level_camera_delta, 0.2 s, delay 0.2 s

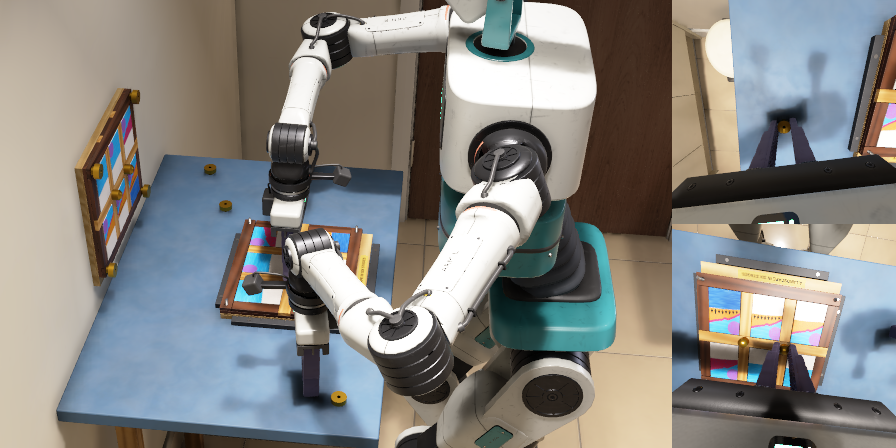R -60 1158 1397, 0 100 0, -11 0 -99, 17. L -22 1189 1161, 0 100 0, -9 0 100, 22. Base. Camera 1207, 1 60 80, 100 -1 0

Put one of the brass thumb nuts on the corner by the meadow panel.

R500506500500500500491 L500500500500500500491 B500500500
